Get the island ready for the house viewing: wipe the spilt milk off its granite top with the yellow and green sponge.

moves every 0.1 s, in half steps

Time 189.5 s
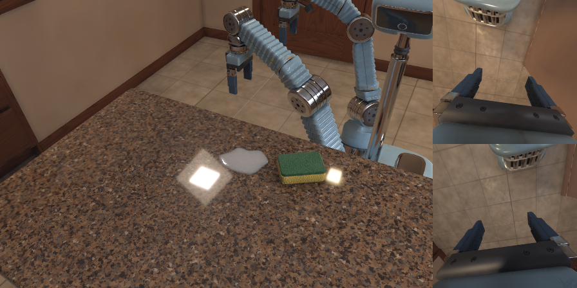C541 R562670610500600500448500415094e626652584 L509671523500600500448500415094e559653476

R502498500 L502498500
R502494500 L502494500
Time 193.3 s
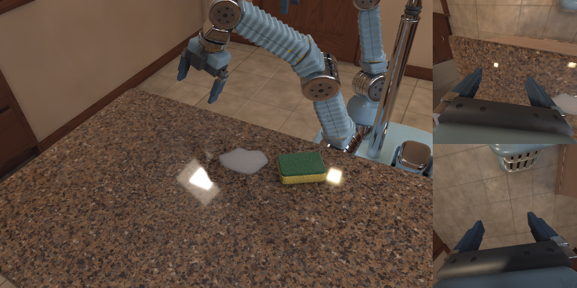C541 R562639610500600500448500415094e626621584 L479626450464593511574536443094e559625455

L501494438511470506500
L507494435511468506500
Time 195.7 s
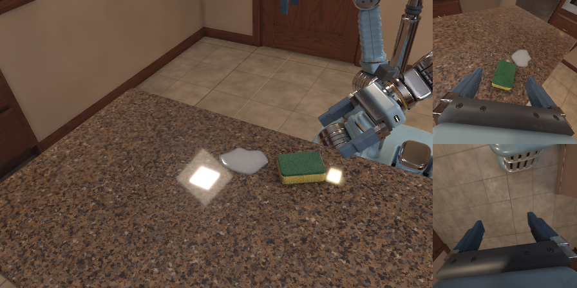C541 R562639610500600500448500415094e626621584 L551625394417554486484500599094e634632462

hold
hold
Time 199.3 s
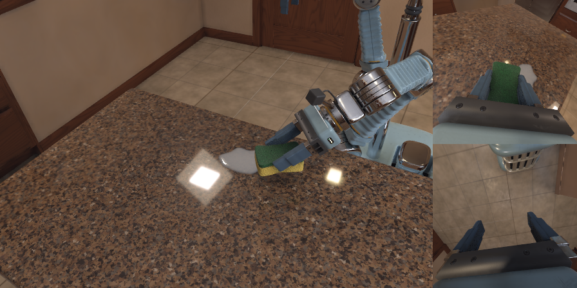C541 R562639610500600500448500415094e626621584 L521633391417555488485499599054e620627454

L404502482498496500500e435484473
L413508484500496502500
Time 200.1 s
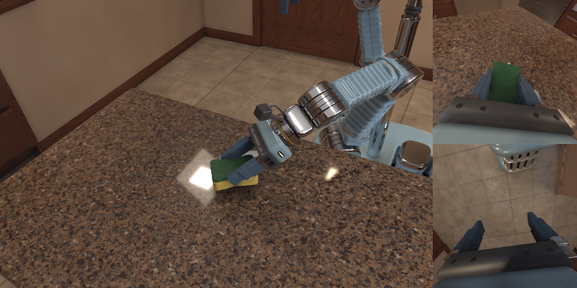C541 R562639610500600500448500415094e626621584 L497637387418555484481499598054e603623448

hold
L502498500
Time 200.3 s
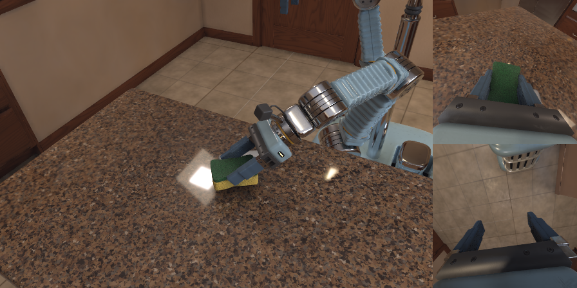C541 R562639610500600500448500415094e626621584 L497637387418555484481499598054e603623448

hold
L502506500
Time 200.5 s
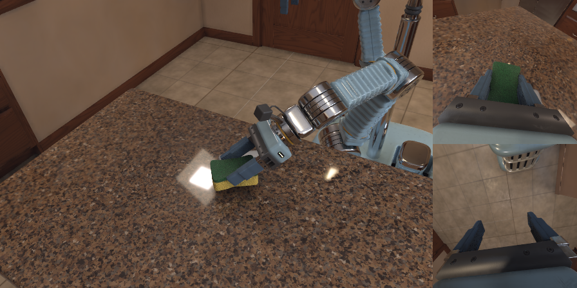C541 R562639610500600500448500415094e626621584 L497637386418555484481499598054e603623448

L502520502
L502528510
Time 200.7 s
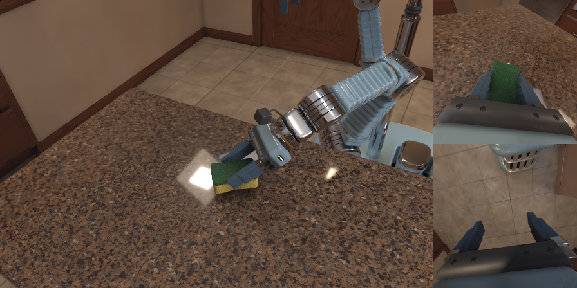C541 R562639610500600500448500415094e626621584 L497640386418555484481500598054e604623448

L499524525
L497512544
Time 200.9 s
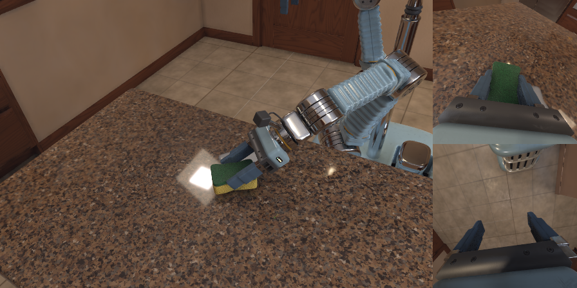C541 R562639610500600500448500415094e626621584 L497643390418555484480499598054e605623449

L496502558
L494498567
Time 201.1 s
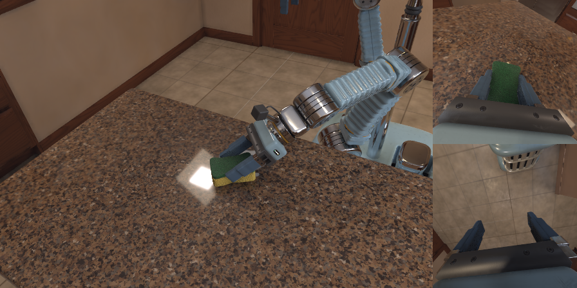C541 R562639610500600500448500415094e626621584 L496643396418554484480500598054e607623452

L493498571
L493498571
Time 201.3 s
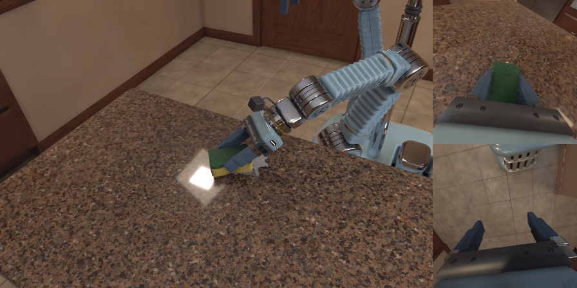C541 R562639610500600500448500415094e626621584 L495643402418555484480500598054e609622456

L494498569
L503498561
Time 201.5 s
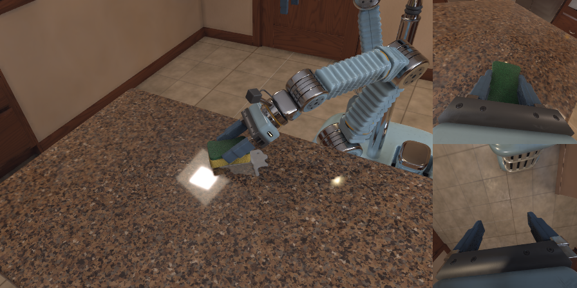C541 R562639610500600500448500415094e626621584 L494643409418555483480500598054e611622460

L518496547
L539498530e543512517
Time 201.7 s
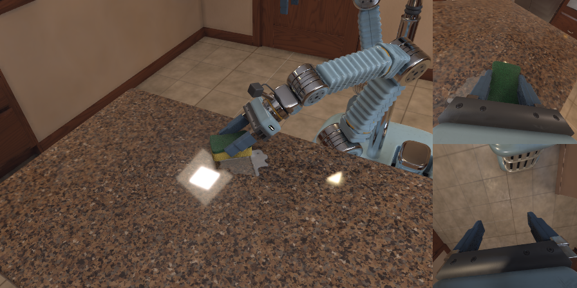C541 R562639610500600500448500415094e626621584 L496643415418555483480500598054e613622463

L559498516
L564498505
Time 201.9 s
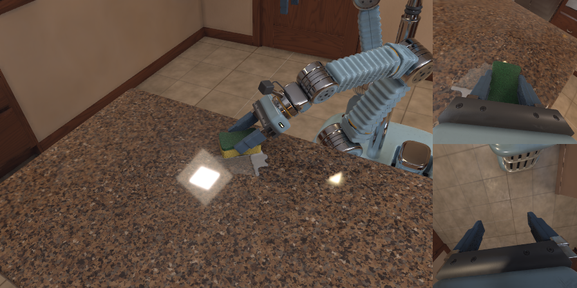C541 R562639610500600500448500415094e626621584 L503643417418554484480500598054e619624465

L558498494
L542498475
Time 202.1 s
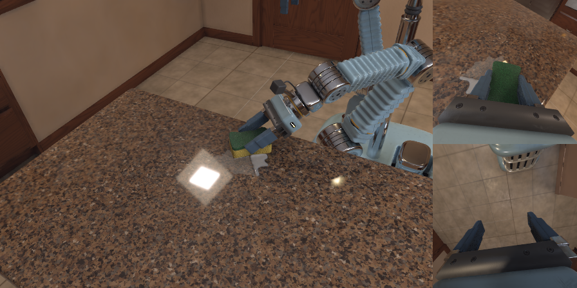C541 R562639610500600500448500415094e626621584 L509643416418554484481500598054e623626466

L524498452
L515498435
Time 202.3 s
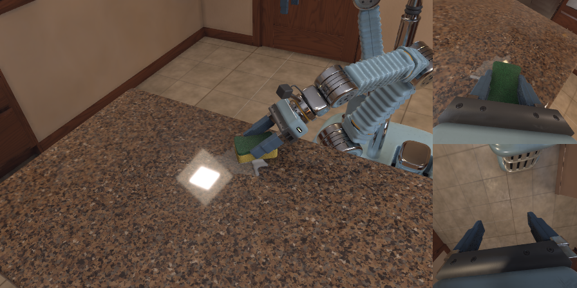C541 R562639610500600500448500415094e626621584 L511643410418555484481499598054e624627464

L510498430
L510498430
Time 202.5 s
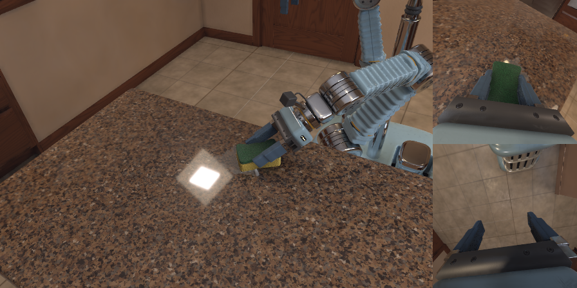C541 R562639610500600500448500415094e626621584 L511643405418555484481499598054e623627460

L509498428
L510490432
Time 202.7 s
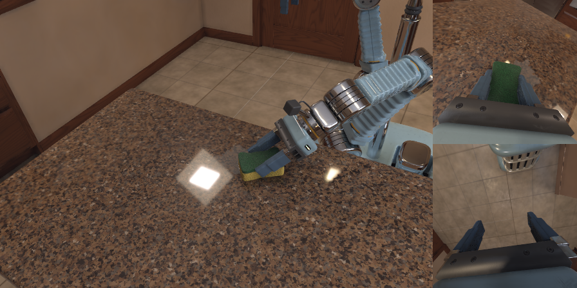C541 R562639610500600500448500415094e626621584 L513643396418555484481499598054e621627456

L510476441e484502465
L522468460
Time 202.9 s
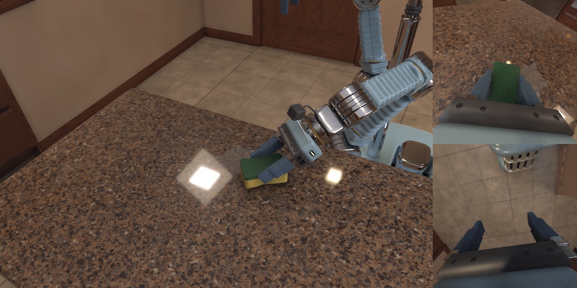C541 R562639610500600500448500415094e626621584 L513641391418555484481499598054e619627452

L542470485500502500500
L563476507498506500500
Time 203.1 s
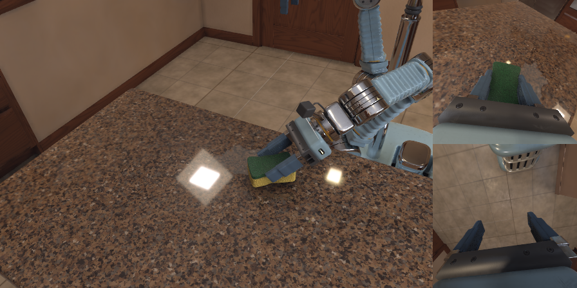C541 R562639610500600500448500415094e626621584 L519638389418555486482499598054e620628451

L578480518498506500500
L576484521500506500500
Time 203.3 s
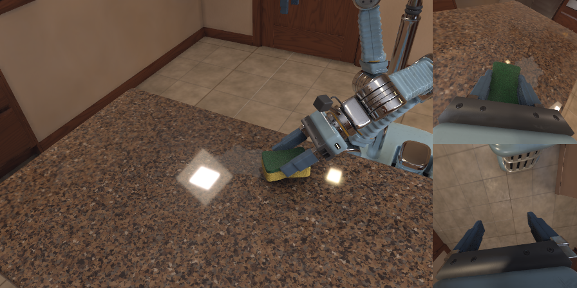C541 R562639610500600500448500415094e626621584 L527636391417555487484500599054e626630453

L563488517
L539492512500504500500
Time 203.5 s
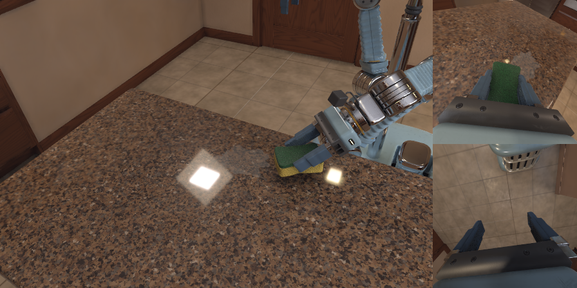C541 R562639610500600500448500415094e626621584 L533635393417554488486500599054e630631456

hold
hold
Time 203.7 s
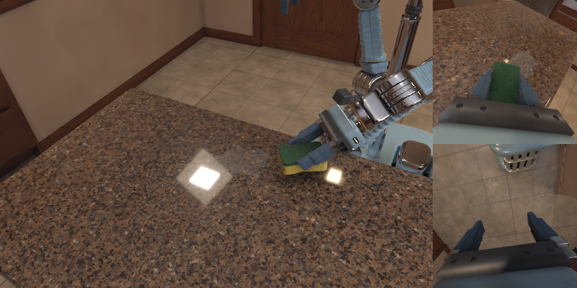C541 R562639610500600500448500415094e626621584 L534635393417554489486500599054e631632456

hold
L502512500
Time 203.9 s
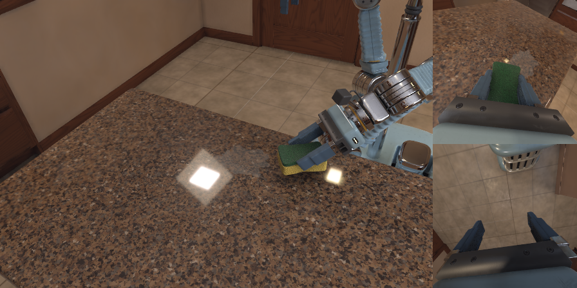C541 R562639610500600500448500415094e626621584 L534635393417555489487500599054e631632456

L502526500
L502532500
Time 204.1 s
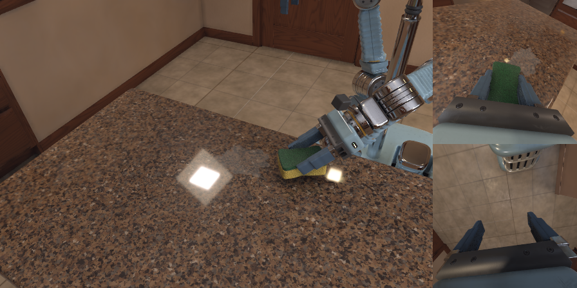C541 R562639610500600500448500415094e626621584 L534639393417555489487500599054e632633456

L500530502
L500518502
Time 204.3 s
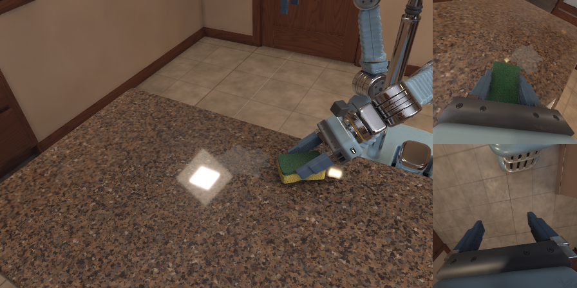C541 R562639610500600500448500415094e626621584 L534642393417555489487500599054e634633456

hold
L502498500
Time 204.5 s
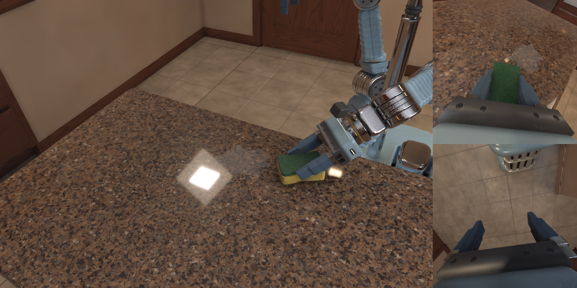C541 R562639610500600500448500415094e626621584 L534643393417554489487500599054e634634457

hold
L502498500500500500540
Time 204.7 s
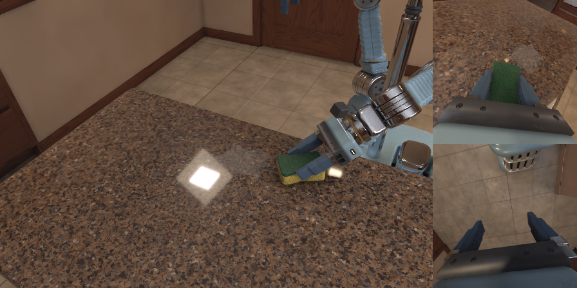C541 R562639610500600500448500415094e626621584 L534643393417555489487500599054e634634457

hold
hold
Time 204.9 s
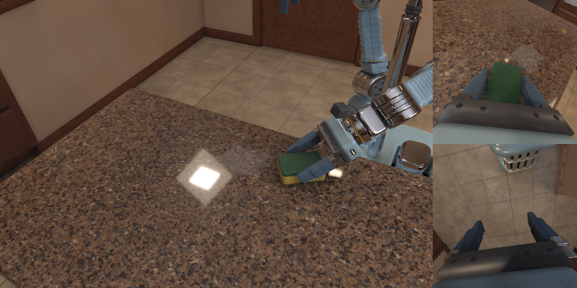C541 R562639610500600500448500415094e626621584 L534643393417555489487500599079e634634457

hold
hold
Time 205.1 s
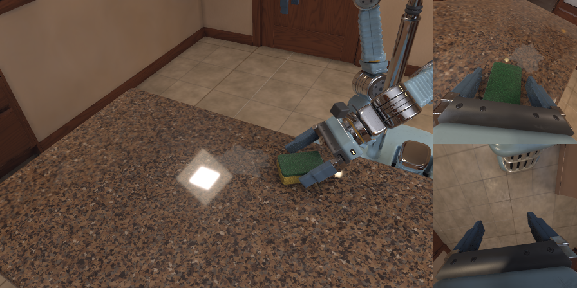C541 R562639610500600500448500415094e626621584 L534643393417555489487500599094e634634457

hold
L502494500
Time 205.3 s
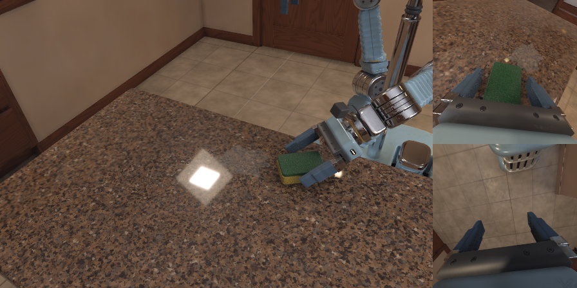C541 R562639610500600500448500415094e626621584 L534643393417555489487500599094e634634457

L513484501e504504499
L523470503e507506503
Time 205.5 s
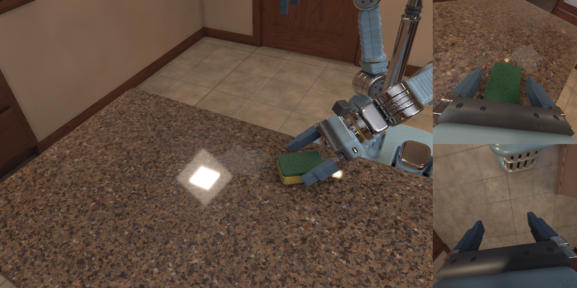C541 R562639610500600500448500415094e626621584 L536641393417555489487500599094e634634457

L536458505
L544454505
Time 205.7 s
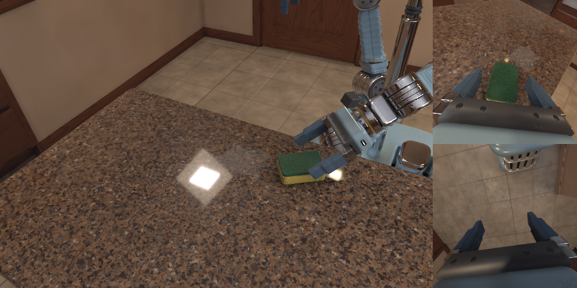C541 R562639610500600500448500415094e626621584 L540636394417554489487500599094e635634457

L559452508
L570450510
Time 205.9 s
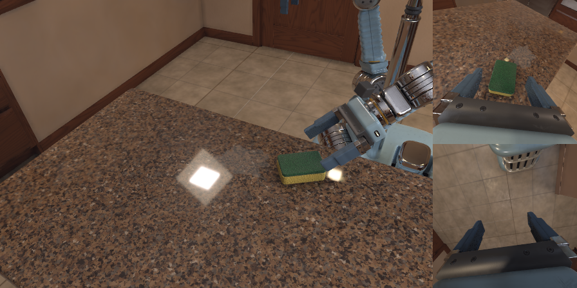C541 R562639610500600500448500415094e626621584 L546631395417555489486500599094e636635459

L576452510
L573456509
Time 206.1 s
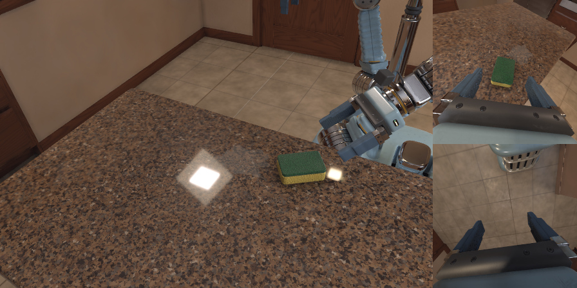C541 R562639610500600500448500415094e626621584 L554627396417554488486500599094e638636461

L559466508
L540476506
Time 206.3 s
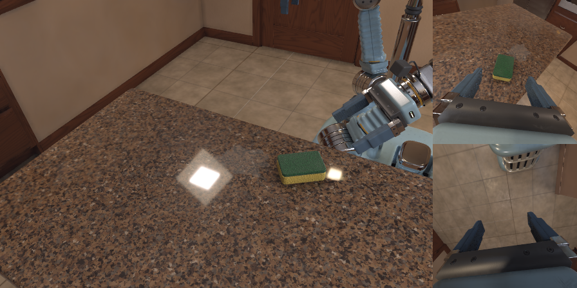C541 R562639610500600500448500415094e626621584 L559624397417554488486500599094e639636462

L519488502
L506494501
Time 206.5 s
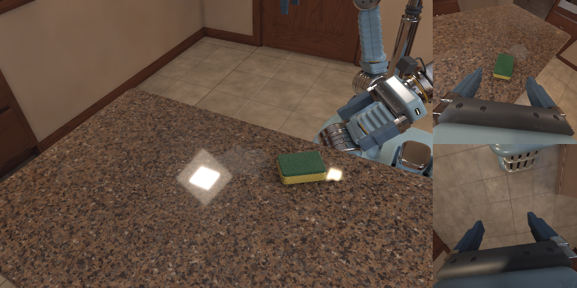C541 R562639610500600500448500415094e626621584 L561623397417554489486500599094e639636462

hold
L500498500
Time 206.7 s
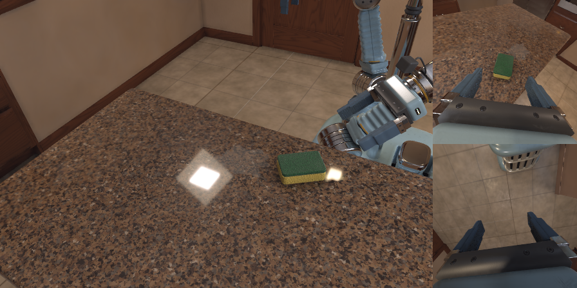C541 R562639610500600500448500415094e626621584 L561622397417555489487500599094e639636462

hold
hold
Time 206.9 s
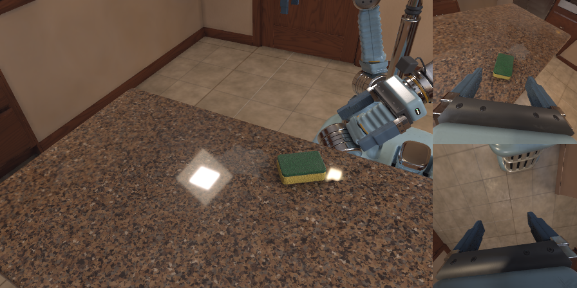C541 R562639610500600500448500415094e626621584 L561623397417555489487500599094e639636462

hold
hold
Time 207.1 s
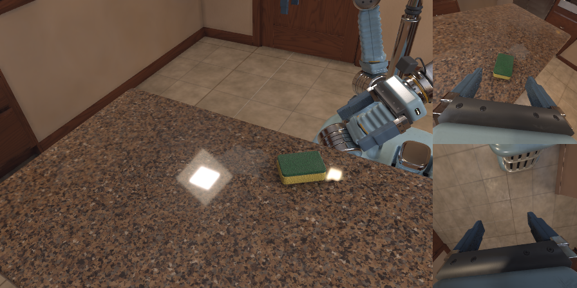C541 R562639610500600500448500415094e626621584 L561623397417555489487500599094e639636462

hold
hold
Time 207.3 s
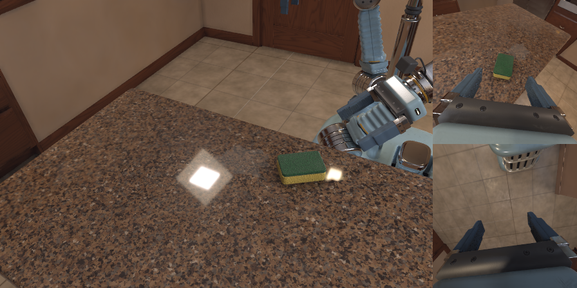C541 R562639610500600500448500415094e626621584 L561623397417555489487500599094e639636462

hold
hold
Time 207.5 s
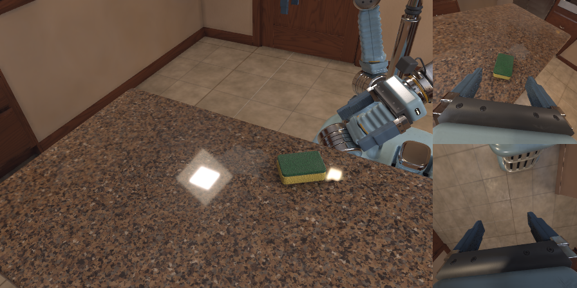C541 R562639610500600500448500415094e626621584 L561623397417555489487500599094e639636462

hold
hold
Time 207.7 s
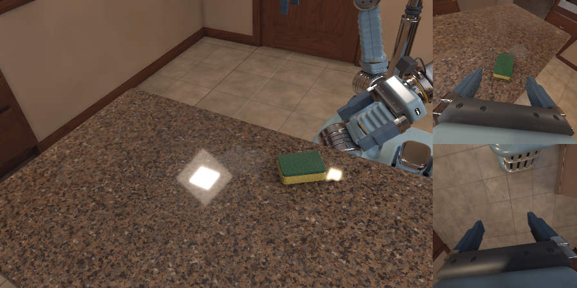C541 R562639610500600500448500415094e626621584 L561623397417555489487500599094e639636462

hold
hold
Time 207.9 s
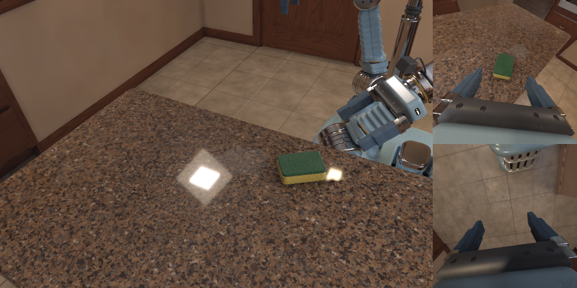C541 R562639610500600500448500415094e626621584 L561623397417555489487500599094e639636462

done
